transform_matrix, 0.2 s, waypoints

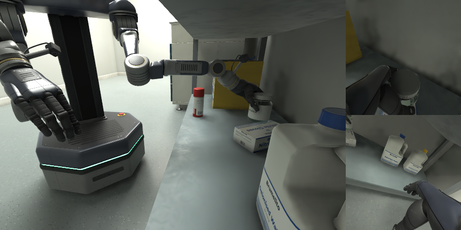R 503 -114 220, 5 12 -99, 91 40 9, 96, tips 15 -12 123, 21 106 124, 4 106 125, -13 107 122, -28 104 102. L 610 547 171, 68 5 -73, 8 -100 0, 71, tips 16 -5 124, 21 -90 125, 4 -92 125, -13 -90 121, -27 -85 110. Camera 927 -91 374, -78 52 -36, 56 83 -1
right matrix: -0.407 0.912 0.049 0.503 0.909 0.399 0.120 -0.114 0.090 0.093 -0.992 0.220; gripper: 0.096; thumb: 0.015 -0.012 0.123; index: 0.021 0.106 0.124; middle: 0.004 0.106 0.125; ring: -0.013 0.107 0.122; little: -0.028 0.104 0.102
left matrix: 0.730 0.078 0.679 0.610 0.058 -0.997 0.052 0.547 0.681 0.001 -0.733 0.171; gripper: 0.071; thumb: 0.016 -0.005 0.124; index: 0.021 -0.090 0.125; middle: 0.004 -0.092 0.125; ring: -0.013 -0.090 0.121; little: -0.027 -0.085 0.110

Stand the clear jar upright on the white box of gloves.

right matrix: -0.407 0.912 0.049 0.503 0.909 0.399 0.121 -0.114 0.091 0.094 -0.991 0.220
left matrix: 0.729 0.104 0.676 0.616 0.078 -0.995 0.070 0.565 0.680 0.002 -0.733 0.166; gripper: 0.057; thumb: 0.017 -0.035 0.121; index: 0.021 -0.073 0.125; middle: 0.004 -0.083 0.124; ring: -0.012 -0.085 0.121; little: -0.028 -0.088 0.109
